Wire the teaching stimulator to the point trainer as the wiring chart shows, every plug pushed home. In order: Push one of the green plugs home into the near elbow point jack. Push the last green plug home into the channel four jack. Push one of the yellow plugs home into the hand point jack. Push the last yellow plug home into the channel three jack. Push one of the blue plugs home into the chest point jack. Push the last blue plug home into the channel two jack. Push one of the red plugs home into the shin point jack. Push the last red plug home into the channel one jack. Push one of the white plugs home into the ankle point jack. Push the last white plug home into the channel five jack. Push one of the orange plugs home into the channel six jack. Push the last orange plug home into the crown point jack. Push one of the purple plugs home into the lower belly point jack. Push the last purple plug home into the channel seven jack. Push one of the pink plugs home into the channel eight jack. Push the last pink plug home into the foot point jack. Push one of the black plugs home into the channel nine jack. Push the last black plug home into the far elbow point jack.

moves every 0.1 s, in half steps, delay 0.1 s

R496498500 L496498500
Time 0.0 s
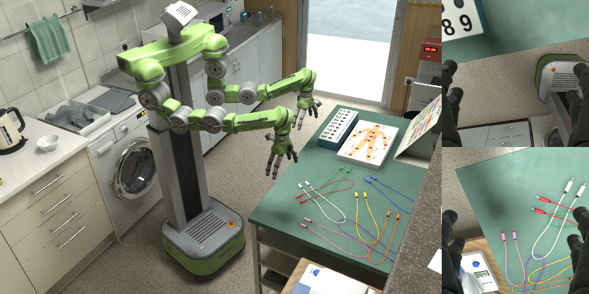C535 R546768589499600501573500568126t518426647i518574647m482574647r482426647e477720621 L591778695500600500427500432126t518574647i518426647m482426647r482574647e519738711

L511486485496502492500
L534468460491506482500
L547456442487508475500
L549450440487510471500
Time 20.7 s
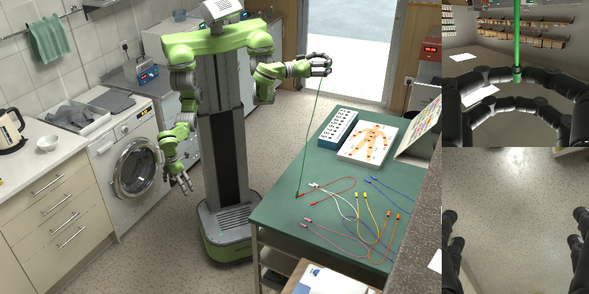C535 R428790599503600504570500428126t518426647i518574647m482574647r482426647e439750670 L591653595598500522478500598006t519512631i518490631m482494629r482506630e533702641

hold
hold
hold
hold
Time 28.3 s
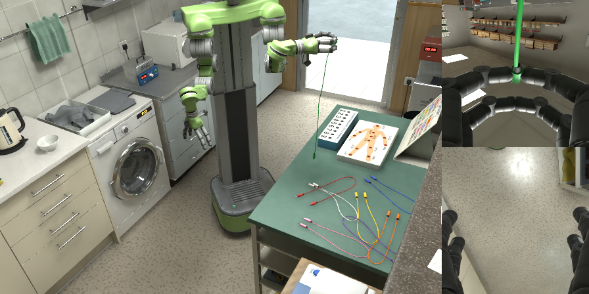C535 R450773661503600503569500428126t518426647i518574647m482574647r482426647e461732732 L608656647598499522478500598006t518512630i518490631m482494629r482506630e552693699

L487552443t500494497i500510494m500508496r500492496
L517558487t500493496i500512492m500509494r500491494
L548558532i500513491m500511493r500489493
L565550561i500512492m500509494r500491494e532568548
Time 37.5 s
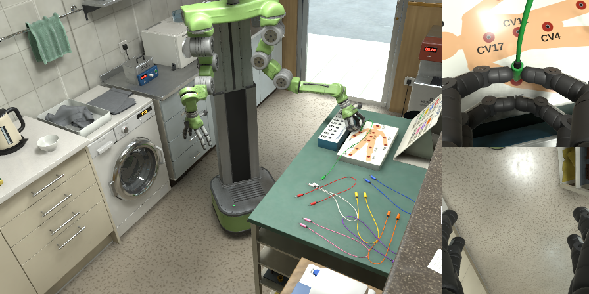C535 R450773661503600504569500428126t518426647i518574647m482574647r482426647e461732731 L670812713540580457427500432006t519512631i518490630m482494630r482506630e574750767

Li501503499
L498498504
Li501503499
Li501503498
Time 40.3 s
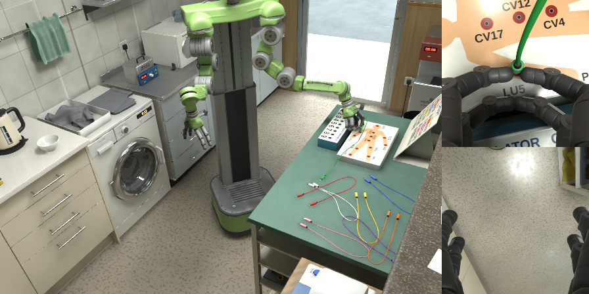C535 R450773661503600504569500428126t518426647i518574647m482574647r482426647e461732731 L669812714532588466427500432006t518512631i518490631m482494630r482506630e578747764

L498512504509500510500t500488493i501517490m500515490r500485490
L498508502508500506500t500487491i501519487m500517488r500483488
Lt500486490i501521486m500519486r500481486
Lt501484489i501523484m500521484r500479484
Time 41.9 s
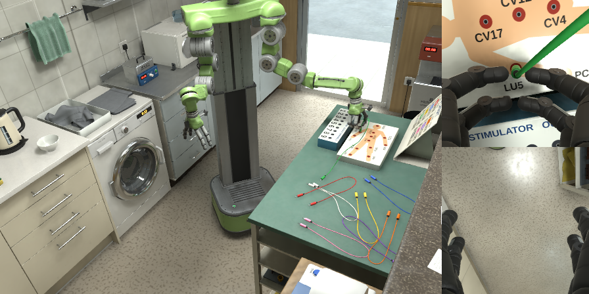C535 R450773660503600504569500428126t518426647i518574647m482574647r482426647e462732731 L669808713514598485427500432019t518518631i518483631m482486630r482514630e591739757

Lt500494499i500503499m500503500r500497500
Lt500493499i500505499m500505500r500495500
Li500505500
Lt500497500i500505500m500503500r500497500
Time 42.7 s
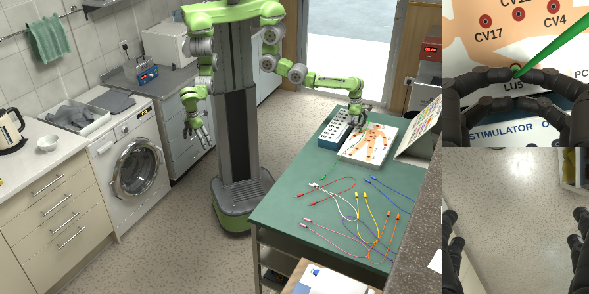C535 R450773661503600504569500428126t518426647i518574647m482574647r482426647e461732731 L669808713514598485427500432003t518509629i518491628m482493628r482507628e591739757

L498522502t500495498i500509497m500507497r500493497
L494532504i500508496
L492540506t500496499i500508497m500505497r500495497
L492538504t500497500i500507498m500504498r500496498
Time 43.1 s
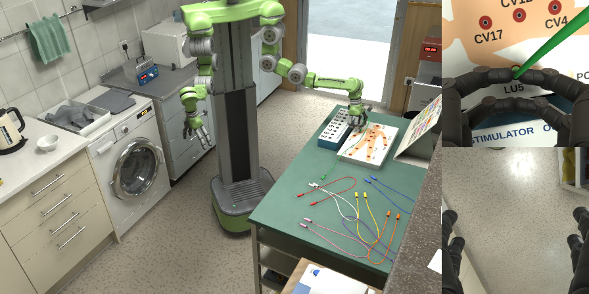C535 R449773661503600503569500428126t518426647i518574647m482574647r482426647e461732731 L669810713516597484427501432003t518509628i518490628m482494628r482506628e591740757

L496530504i500507499
Li500508499m500505498r500495498
Lt500496500i500509498m500506497r500494497
Lt500495500
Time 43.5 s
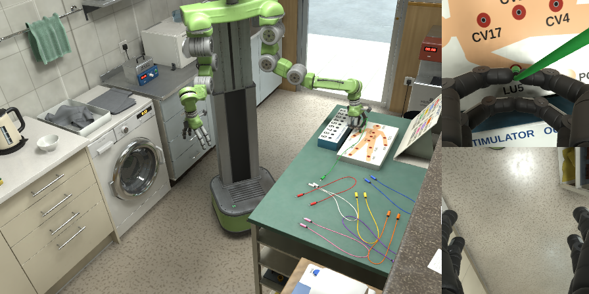C535 R449773661503600503569500428126t518426647i518574647m482574647r482426647e461732731 L669810713517597483427501432004t518510627i518490627m482494629r482506629e591741757

L496528504r500494496
L496518504t500497501i500506500m500503498r500497498
L496506504t500503503i500499502m500496501r500504501
L496496504t500507503i500494503m500490502r500510502
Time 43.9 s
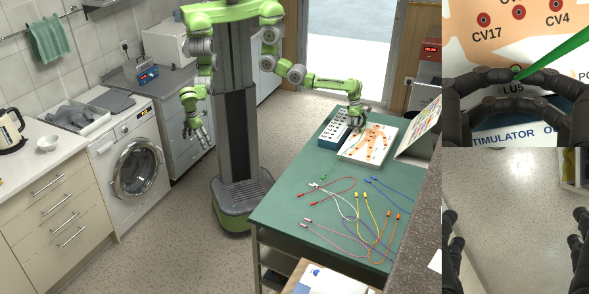C535 R450773661503600503569500428126t518426647i518574647m482574647r482426647e461732731 L669810713516597484427501432003t518510628i518490628m482493629r482507629e591740757

L496486502t500504503i500496503m500494502r500506502
L496476502t500508502i500490502m500491501r500509501
L498472502t500511502i500488501m500488500r500512500
L498474502t500514500i500485500m500484500r500516500
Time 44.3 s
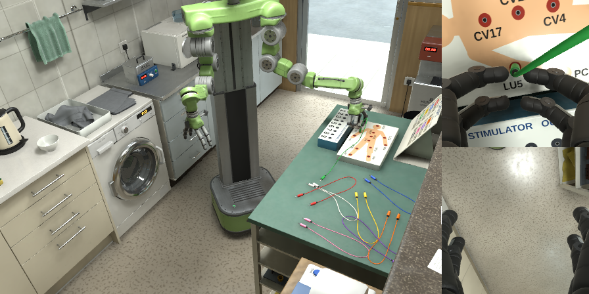C535 R450773661503600504569500428126t518426647i518574647m482574647r482426647e462732732 L669806713515598485427500432022t518519631i518481631m482483631r482517630e590739757

L498476502t500515502i500485503m500483503r500517503
hold
L500494500t500504500i500495500m500495500r500505500
L500494500t500503504i500494506m500494506r500506506
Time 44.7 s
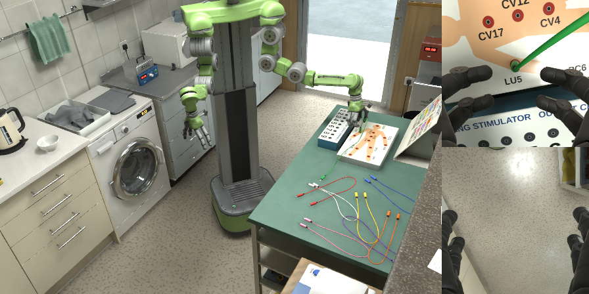C535 R450773661503600504569500428126t518426647i518574647m482574647r482426647e461732731 L669803713514598485427500432050t518534633i518467633m482467633r482533633e590738757

L498488502t500507511i500489513m500489513r500510513
L498486502t500513514i500490512m500490512r500510512
L498484502t500511509i500490508m500491508r500509508
L498486502r500505503
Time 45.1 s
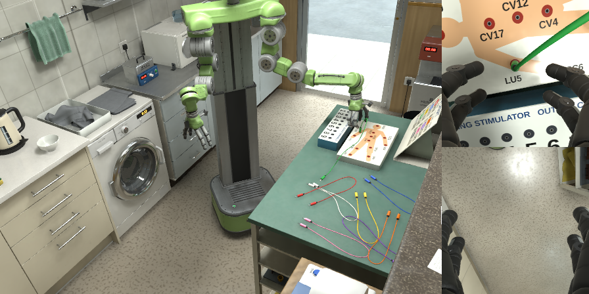C535 R450773661503600504569500428126t518426647i518574647m482574647r482426647e461732731 L669800713515598485427500432074t518545646i518455646m482455645r482545645e590737757

L498486502i500497501m500497501
L500486500
L500486500t500501500
L498486502
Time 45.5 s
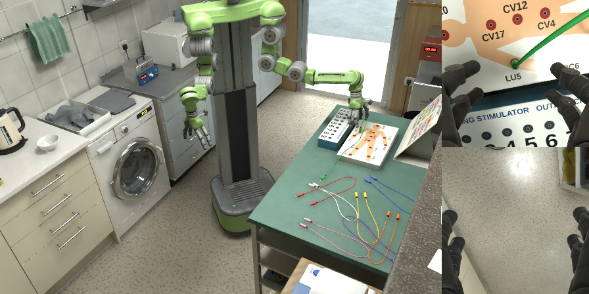C535 R450773661503600504569500428126t518426647i518574647m482574647r482426647e461732731 L669797713515598485427500432080t518548647i518452647m482452647r482548647e590736757

L498486502500500502500
L500478502496488506500
L502470504491474512500
L500474508491468514500
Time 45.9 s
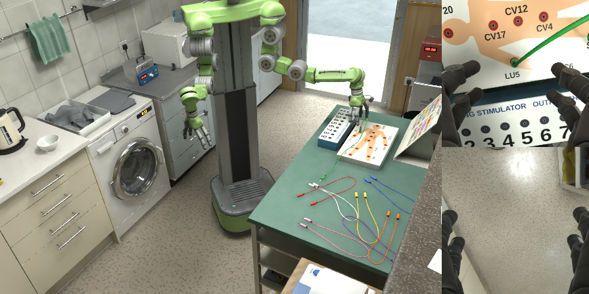C535 R450773661503600504569500428126t518426647i518574647m482574647r482426647e461732731 L669793713512598483434495425080t518548647i518452647m482452647r482548647e592733757

L501482516491466516500
L505488526491466516500
L508488534491466516500
Re500498500 L513490555491470516500e517494519
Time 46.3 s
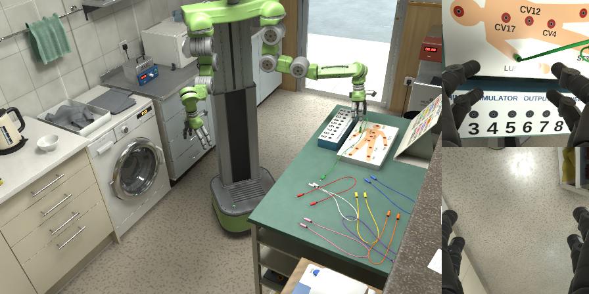C535 R450773661503600504569500428126t518426647i518574647m482574647r482426647e461732731 L670790718505598479457483411080t518548647i518452647m482452647r482548647e595730759

L519492569493474514500
L512496549498484508500
hold
L498498502
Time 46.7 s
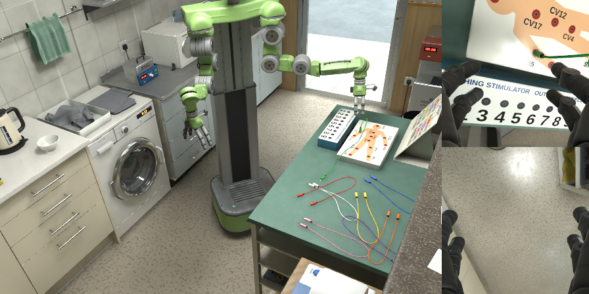C535 R450773661503600503569500428126t518426647i518574647m482574647r482426647e461732732 L673789728502597476470478407080t518548647i518452647m482452647r482548647e597729762

hold
hold
hold
hold
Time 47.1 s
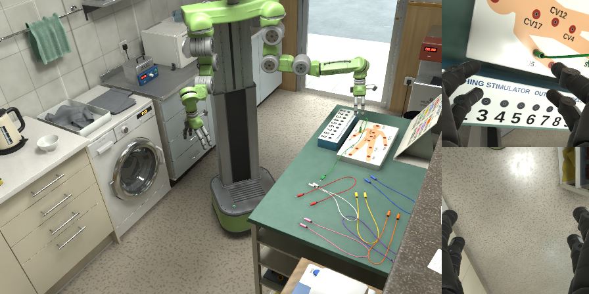C535 R450773661503600504569500428126t518426647i518574647m482574647r482426647e461732732 L673789728502597476470478407080t518548647i518452647m482452647r482548647e597729762

hold
L498498502
hold
hold
L498494502500516498500t500495499i500505499m500505499r500495499
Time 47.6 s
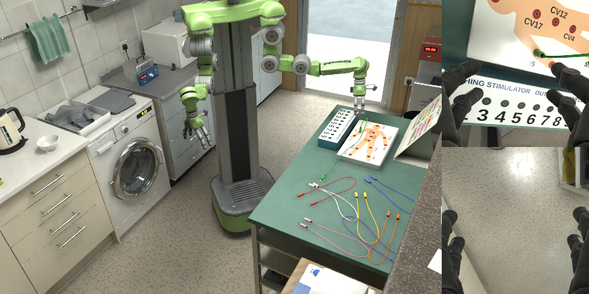C535 R450773661503600504569500428126t518426647i518574647m482574647r482426647e461732732 L672789728502597476470478407080t518548647i518452647m482452647r482548647e597729762

L496492502498530496500t500490492i500510491m500511491r500490491
L496492502498536494500t500489489i500512488m500513488r500488488
L496494502500536492500t500490487i500512486m500512486r500488486
L496496498500536494500t500490490i500511491m500511491r500489491
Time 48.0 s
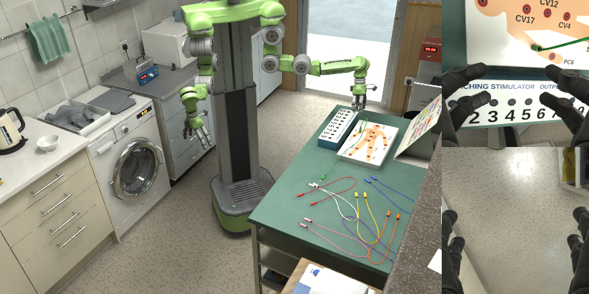C535 R450773661503600504569500428126t518426647i518574647m482574647r482426647e461732732 L672788728500597476443480420050t518534634i518468633m482468633r482532633e597729762

L494498496498538494500i500511496m500510496r500489496
L494496496498538494500t500496498i500510499m500509499r500490499
L492494496498536494500t500497500i500506500m500505500r500494500
L492494492498536492500t500495500i500506500m500505500r500494500
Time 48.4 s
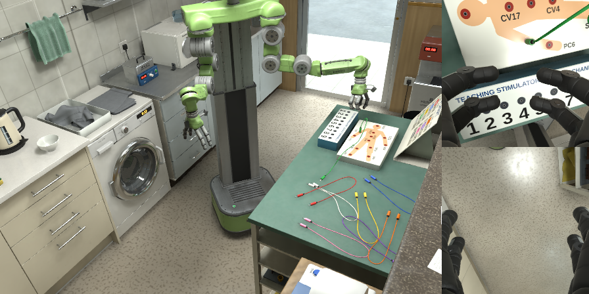C535 R450773661503600504569500428126t518426647i518574647m482574647r482426647e461732732 L671787726497597475424482437035t518528631i518477631m482477631r482522631e598730762

L493496490498536492500t500494500m500504500
L491496490498536494500t500494500
L491496490496538494500
L491498488496538494500t500501499i500501499r500499499
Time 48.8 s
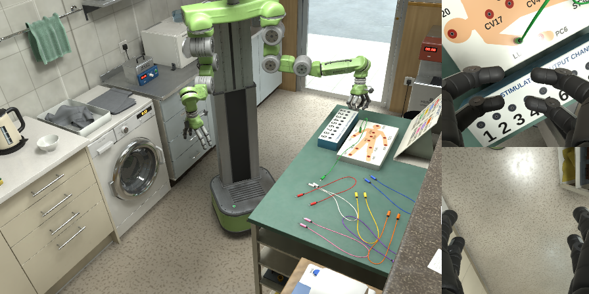C535 R450773661503600504569500428126t518426647i518574647m482574647r482426647e461732732 L669787724496597475409486462024t518521631i518481631m482481631r482519631e598730761

L491498488498536494500t500499499i500504498m500505498r500496498
L491496486496536494500t500499500i500500499m500500499r500500499
L489496483496536492500t500498500i500502499m500502499r500498499
L489496483496536492500t500498501i500498501m500498501r500502501
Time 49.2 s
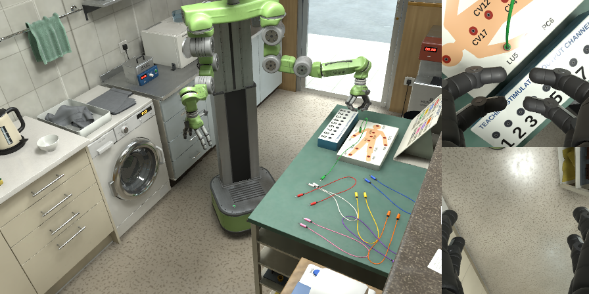C535 R450773661503600504569500428126t518426647i518574647m482574647r482426647e461732732 L668787720494596474401490489022t518520630i518483630m482483630r482517630e598731760

L489498483496536494500
L489498481496536494500t500499500
L489498479496536492500
L487496479496536492500
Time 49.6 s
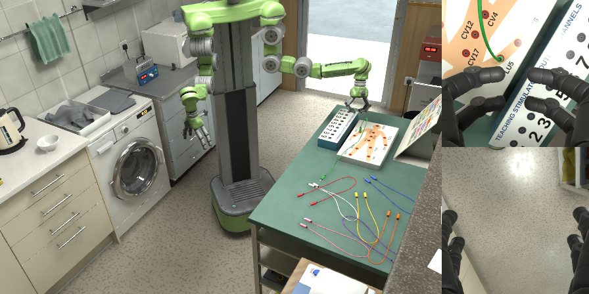C535 R450773661503600504569500428126t518426647i518574647m482574647r482426647e462732732 L665787716492596474402496517021t518519631i518481631m482482630r482518631e598732758

L487496481494536494500
L487498479494536494500
L487498479494536492500
L487498479494536492500
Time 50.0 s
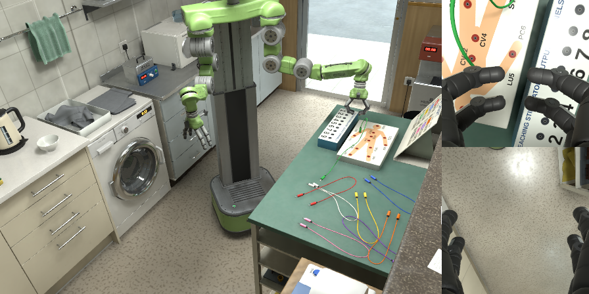C535 R450773661503600504569500428126t518426647i518574647m482574647r482426647e461732732 L662786710489596473412504547021t518519630i518481631m482482630r482519631e598733757

L487498477496536492500
L487498477496536492500
L487498477494536492500
L487496477494536494500
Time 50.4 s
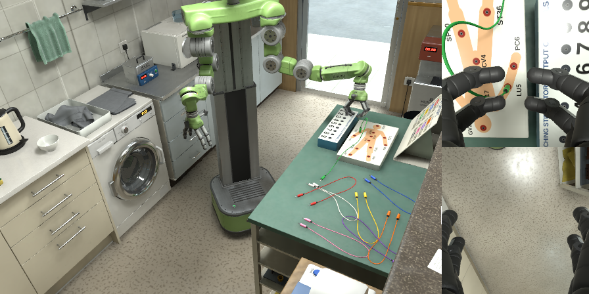C535 R450773661503600504569500428126t518426647i518574647m482574647r482426647e461732732 L660786705488595473426510567021t518519630i518481631m482482630r482519631e598734755

L487496477494536494500
L487498479492536492500
L487498479492536492500
L487498479494536492500
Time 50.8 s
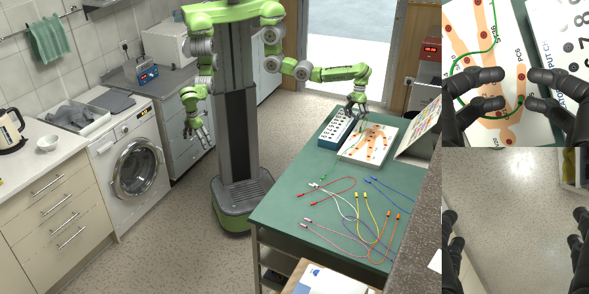C535 R450773661503600504569500428126t518426647i518574647m482574647r482426647e462732732 L658786700485595472449517584021t518519630i518481631m482482630r482519631e598734753

L487496477494536492500
L487498479492536492500
L487498479492536492500
L489496481492536492500
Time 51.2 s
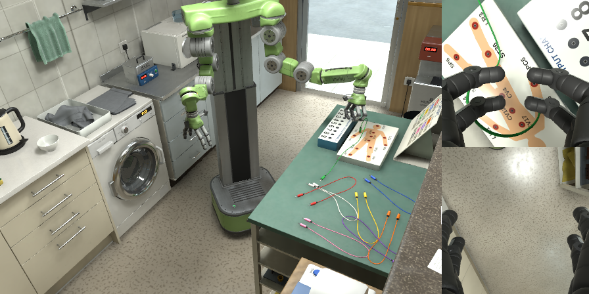C535 R450773661503600504569500428126t518426647i518574647m482574647r482426647e462732732 L655786695484594472475524594021t518519630i518481631m482482630r482519631e598735751

L487496483492536494500
L487498481492536494500
L489498483492536492500
L491496486492534492500
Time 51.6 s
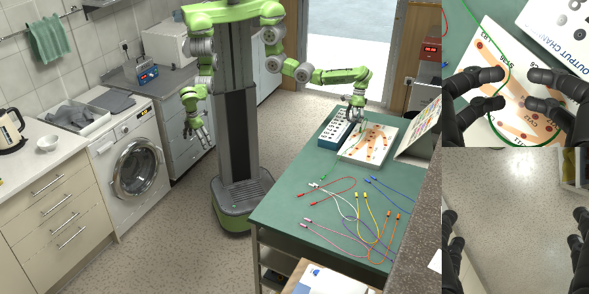C535 R450773661503600504569500428126t518426647i518574647m482574647r482426647e461732732 L653786691481594471503530595021t518519630i518481631m482482630r482519631e599736749

L489496485490534492500
L489498487490536492500
L491496490492536492500
L493496490492534492500
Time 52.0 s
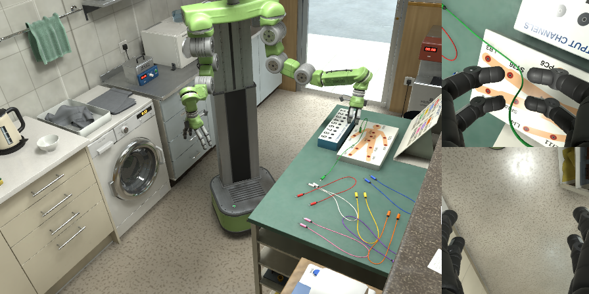C535 R450773661503600504569500428126t518426647i518574647m482574647r482426647e462732732 L651785688479593471531535589021t518519630i518481631m482482630r482519631e599736747

L492496492490534492500
L492496494490536492500
L494496496492534492500
L496498498494520494500
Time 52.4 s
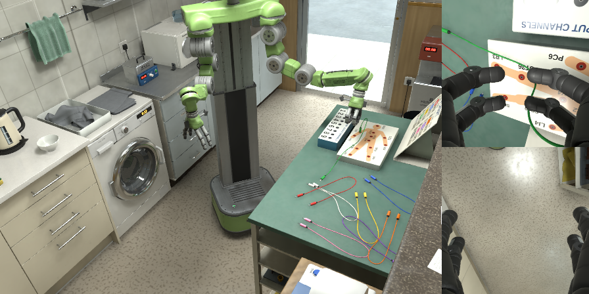C535 R450773661503600504569500428126t518426647i518574647m482574647r482426647e462732732 L649785686477593471555537575021t518519630i518481631m482482630r482519631e600737746

hold
hold
hold
B502497500
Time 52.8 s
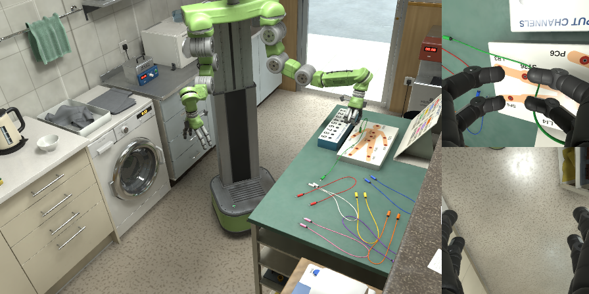C535 R450773661503600504569500428126t518426647i518574647m482574647r482426647e462732732 L649785686477593470557538573021t518519630i518481631m482482630r482519631e599737746

B508490500
B517479500
B526469500
B532461501
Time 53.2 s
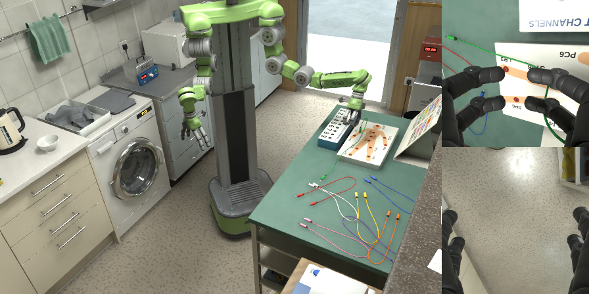C535 R444772653503600503569500428126t518426647i518574647m482574647r482426647e455732723 L644785679477592469557538573021t518519630i518481631m482482630r482519631e593737738

L493498490 B536456501
B538453500
B537455500
B533460500
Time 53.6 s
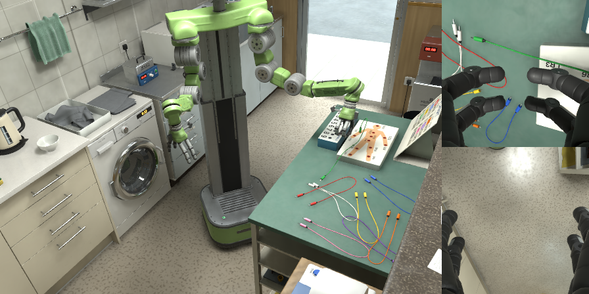C535 R428773630503600504569501428126t518426647i518574647m482574647r482426647e440732702 L628785655477593470557537573021t518519630i518481631m482482630r482519631e578737717

B527467500
B519476500
B511487500
hold
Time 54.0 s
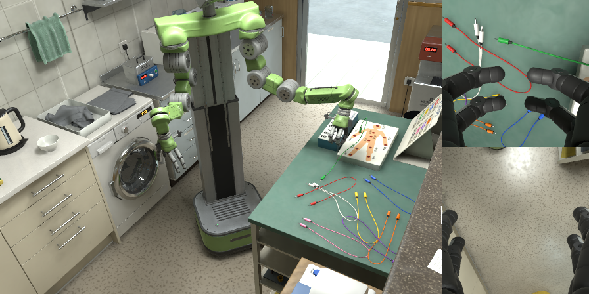C535 R419773618503600504569500428126t518426647i518574647m482574647r482426647e432731691 L619785644478593470557537573022t518519630i518481631m482482630r482519631e570737706

hold
hold
hold
hold
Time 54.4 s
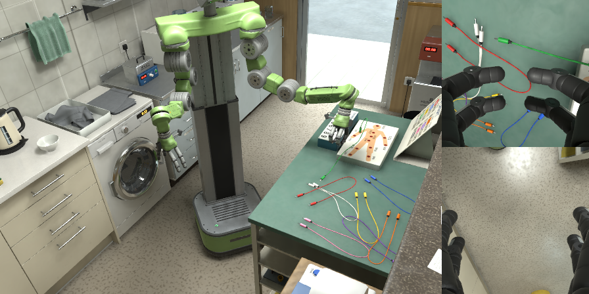C535 R421772620503600503569500428126t518426647i518574647m482574647r482426647e432732690 L621785646477593470557538573022t518519630i518481631m482482630r482519631e570737705

hold
hold
hold
hold
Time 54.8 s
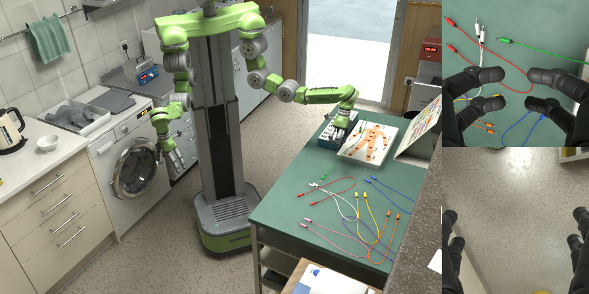C535 R420773619503600504569501428126t518426647i518574647m482574647r482426647e432732690 L620785644477593470557537573022t518519630i518481631m482482630r482519631e570737705

hold
R500502502 L500502502
R498514500e500514498 L498512500e500514498
R498530500e500530498 L496526500e500530498
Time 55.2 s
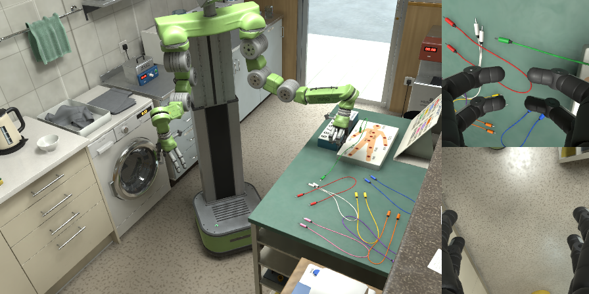C535 R421774619503600503569500428126t518426647i518574647m482574647r482426647e432733690 L620786645477593470557538573022t518519630i518481631m482482630r482519631e570738705

R498544502e500542500 L496542500e500540500
R498550502e500548500 L498550502e500544500
R498548502e500548498 L500548504e500546500
R498544502e500544498 L500542502e500544500
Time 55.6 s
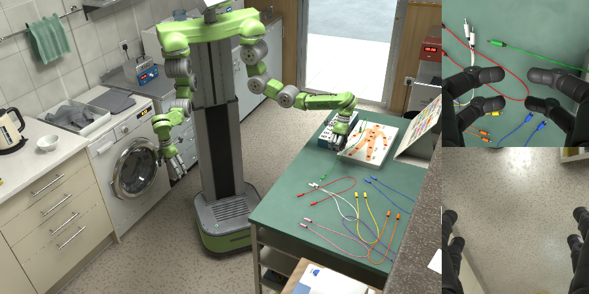C535 R420786619503600504570500428126t518426647i518574647m482574647r482426647e432743690 L620798645477593470557538573022t518519630i518481631m482482630r482519631e570748705

R498540502e500542498 L500538500e500542498
R498542502e500542498 L498540502e500542498
R498540502e500542498 L498540502e500542500
R500536502e500540498 L498534502e500540498
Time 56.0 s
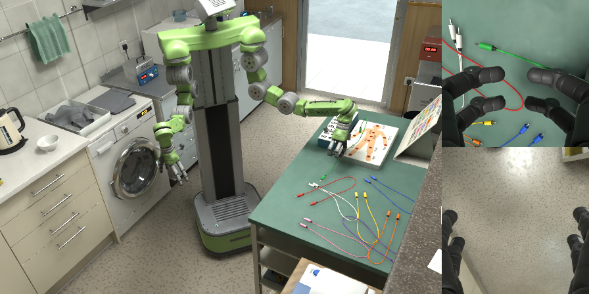C535 R420794619503600504569500428126t518426647i518574647m482574647r482426647e432752690 L620806645477593470557538573022t518519630i518481631m482482630r482519631e570757705

R500526502e500530498 L498524502e502534498
hold
R498502502
hold
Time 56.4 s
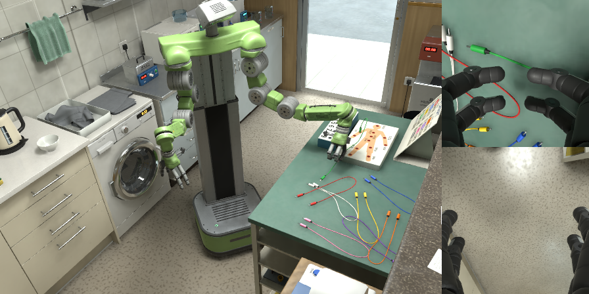C535 R421797619503600504569500428126t518426647i518574647m482574647r482426647e432756690 L620809645477593470557538573022t518519630i518481631m482482630r482519631e570762705

hold
hold
L496498498496514496500
L494498496492530492500
L492498494490536492500
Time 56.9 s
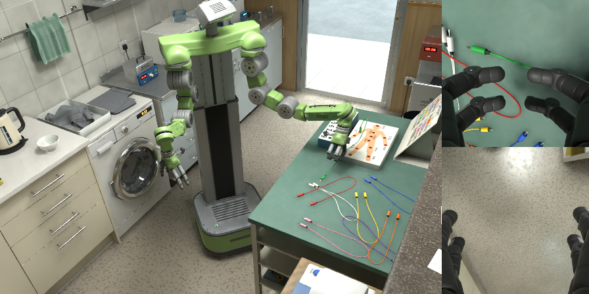C535 R420797619503600504569500428126t518426647i518574647m482574647r482426647e432756690 L620809644477593470563538568022t518519630i518481631m482482630r482519631e570762705

L488498491490536492500
L489498489490534492500
L487498489490534492500
L485498489490534492500
